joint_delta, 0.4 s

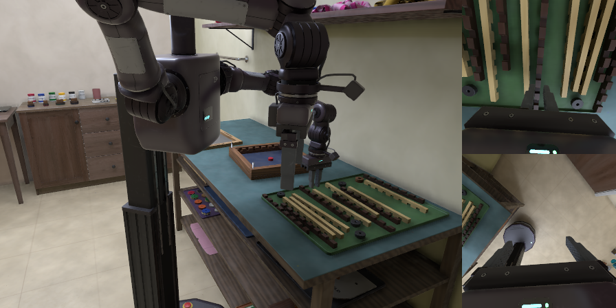R joints -12 137 20 105 -76 44 125, 433 -359 390, 0 0 -100, 0 -100 0, 110. L joints 76 61 -95 99 -74 -9 78, 445 309 66, 0 0 -100, -75 -66 0, 17. Torso joints 827. Base. Camera 495 -901 608, -29 90 -34, 95 31 0

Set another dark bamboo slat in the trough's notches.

L466488488474539478487500 B500500500
